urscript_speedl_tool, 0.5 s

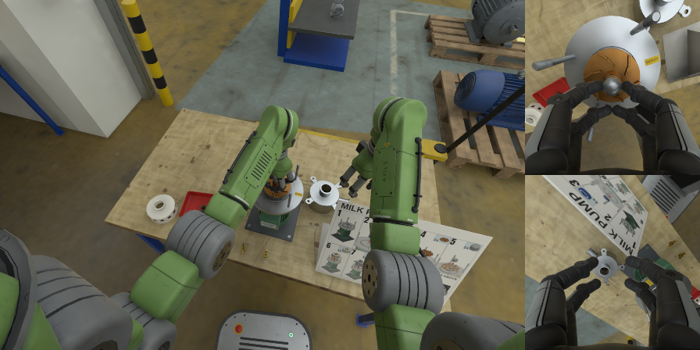R 272 597 369, 0 100 0, -88 0 -48, 36, tips 18 -26 147, 18 26 147, -18 26 147, -18 -26 146. L 36 660 414, 0 100 -1, 79 0 -61, 24, tips 19 19 147, 18 -21 147, -18 -7 143, -18 8 142. Base. Head 6 56. Camera 1662, 0 83 56, 100 0 0

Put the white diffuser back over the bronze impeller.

speedl(in_tool([0.000, 0.000, 0.000, 0.00, 0.00, 0.00]), a=5) # right
rq_move(182) # right
set_thumb([0.000, 0.000, 0.000]) # right
set_index([0.000, 0.000, 0.000]) # right
set_middle([0.000, 0.000, 0.000]) # right
set_ring([0.000, 0.000, 0.000]) # right
speedl(in_tool([0.019, 0.032, 0.000, -0.01, 0.00, -2.18]), a=5) # left
rq_move(181) # left
set_thumb([0.000, 0.013, 0.000]) # left
set_index([0.000, -0.010, -0.002]) # left
set_middle([0.000, -0.033, 0.008]) # left
set_ring([0.000, 0.033, 0.008]) # left
set_base([0.000, 0.000, 0.000])
set_head([0.00, 0.00])
